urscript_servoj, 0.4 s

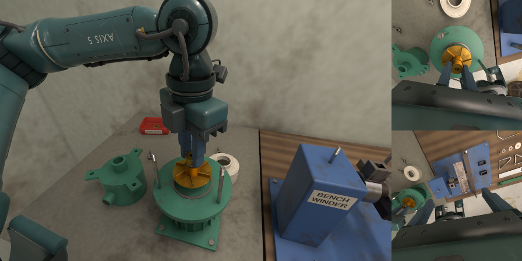R joints 152 29 -123 76 -41 107 -142, 422 -201 382, 0 0 -100, 0 -100 0, 110. L joints 116 41 -86 120 -62 97 -126, 331 124 199, 0 0 -100, -47 -88 0, 24. Torso joints 293. Base. Head 21 34. Camera 111 32 419, 77 30 -57, 36 -93 0
servoj([2.6478, 0.5083, -2.1443, 1.3214, -0.7194, 1.8643, -2.4758]) # right
rq_move(0) # right
servoj([2.0286, 0.7084, -1.5090, 2.0930, -1.0829, 1.6992, -2.1995]) # left
rq_move(199) # left
set_torso([0.293])
set_base([0.000, 0.000, 0.0000])
set_head([0.3692, 0.6010])

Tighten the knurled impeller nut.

servoj([2.6462, 0.5073, -2.1446, 1.3209, -0.7196, 1.8636, -2.4756]) # right
servoj([2.0007, 0.7089, -1.4778, 2.0945, -1.1034, 1.7188, -2.3772]) # left
rq_move(255) # left
set_base([0.000, 0.000, -0.0001])
